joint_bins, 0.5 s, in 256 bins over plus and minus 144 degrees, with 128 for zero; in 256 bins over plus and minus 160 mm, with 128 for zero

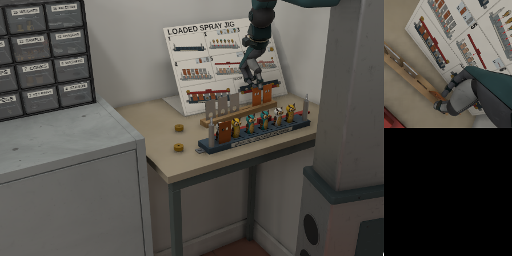R joints -1 79 86 2 -21, 537 10 79, -37 -22 -90, 85 30 -43, 6, tips 21 20 125, 20 46 119, 5 35 72. Torso joints 942. Base. Camera -722 516 551, 89 -20 -42, -23 -97 -2

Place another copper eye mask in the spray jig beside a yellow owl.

128 129 127 128 128 4 127 133 128 128 125 127 128 128 128 128 128 128 128
